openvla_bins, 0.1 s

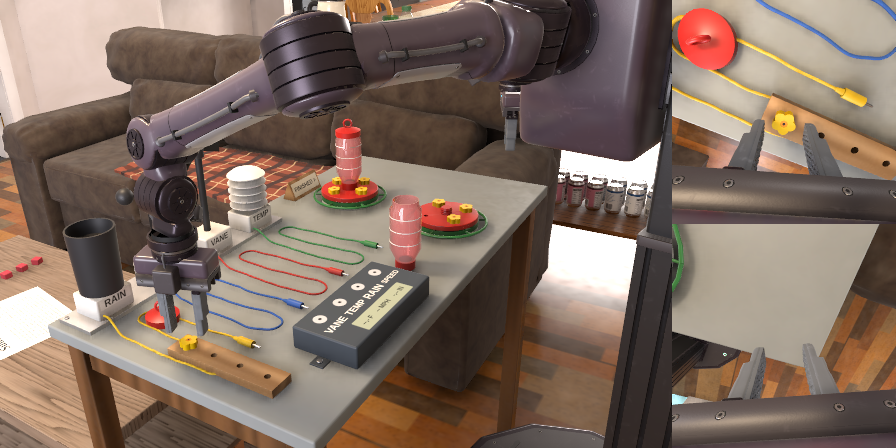R 396 -187 1477, 4 91 41, 17 -41 89, 38. L -223 149 966, 4 91 41, 97 6 -22, 39. Base. Camera 577, -4 -91 -41

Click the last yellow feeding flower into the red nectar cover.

128 128 128 128 128 128 87 128 133 130 128 128 128 91 128 128 128
